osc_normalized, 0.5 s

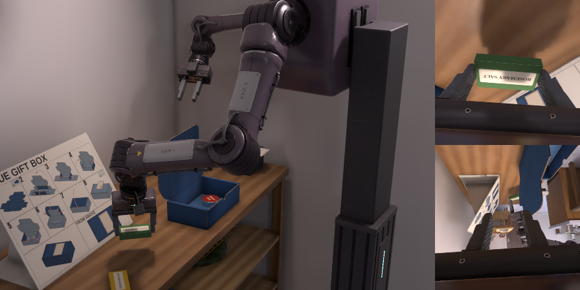R 575 -119 1100, -20 73 -65, -96 -27 -1, 40. L 394 359 874, 20 -19 -96, 70 71 0, 84. Base. Camera -599 1415 1642, 53 -77 -35, -82 -57 0

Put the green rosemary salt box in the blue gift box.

[0.002, 0.002, 0.000, 0.000, 0.000, 0.000, 0.27, -0.020, -0.332, 0.200, 0.098, -0.083, 0.315, -0.49, 0.000, 0.000, 0.000]
